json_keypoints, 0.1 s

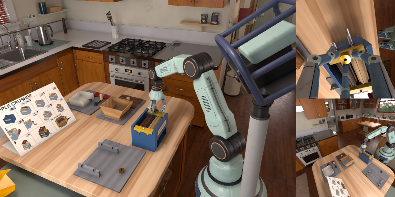R 355 -363 1071, 0 0 -100, -41 91 -1, 37, tips 0 -27 146, 23 13 147, -23 13 147. Base. Camera 194 823 1845, 15 -85 -50, -99 -17 -1
{"arm": {"points": [354.3, -362.0, 1191.1, 366.3, -388.8, 1071.3, 342.9, -336.5, 1071.0], "thumb": [0.0, -27.0, 146.0], "index": [23.0, 13.1, 146.9], "middle": [-23.1, 13.0, 146.7]}, "base": [0.0, 0.0, 0.000]}

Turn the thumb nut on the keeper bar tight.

{"arm": {"points": [354.2, -361.8, 1191.2, 366.5, -388.7, 1071.4, 342.7, -336.3, 1071.0], "thumb": [0.0, -27.1, 146.0], "index": [22.9, 13.0, 147.0], "middle": [-23.0, 13.0, 146.8]}}
